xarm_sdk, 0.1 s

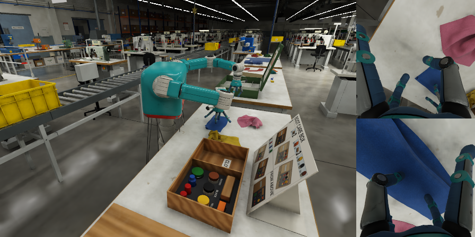R 371 20 24, 0 0 -100, 34 94 0, 56, tips 0 -35 123, 92 0 112, 0 34 123, -92 0 112. L 513 228 150, 1 0 -100, 94 -34 1, 40, tips 0 27 124, 96 0 109, 0 -27 123, -96 0 109. Base. Camera 220 -1206 616, -10 90 -43, 99 11 -1
right.set_servo_cartesian([370.6, 20.3, 23.5, 179.8, -0.3, 160.0])
right.set_gripper_position(376)
right.move_thumb(0.0, -34.8, 123.1)
right.move_index(92.1, 0.0, 112.1)
right.move_middle(0.0, 34.4, 123.5)
right.move_ring(-92.0, 0.0, 112.2)
left.set_servo_cartesian([512.9, 228.2, 150.1, 179.7, -0.1, 70.3])
left.set_gripper_position(271)
left.move_thumb(0.0, 26.9, 123.6)
left.move_index(95.7, 0.0, 108.9)
left.move_middle(0.0, -26.7, 123.1)
left.move_ring(-96.2, 0.0, 108.6)
base.move(0.0, 0.0, 0.0)

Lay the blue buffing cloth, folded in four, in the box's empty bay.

right.set_servo_cartesian([370.5, 20.1, 18.1, 179.7, -0.2, 160.0])
right.set_gripper_position(377)
right.move_thumb(0.0, -34.9, 123.1)
right.move_index(96.0, 0.0, 108.3)
right.move_middle(0.0, 34.5, 123.4)
right.move_ring(-95.9, 0.0, 108.3)
left.set_gripper_position(272)
left.move_thumb(0.0, 27.0, 123.6)
left.move_index(96.6, 0.0, 108.4)
left.move_middle(0.0, -26.8, 123.1)
left.move_ring(-95.9, 0.0, 108.7)
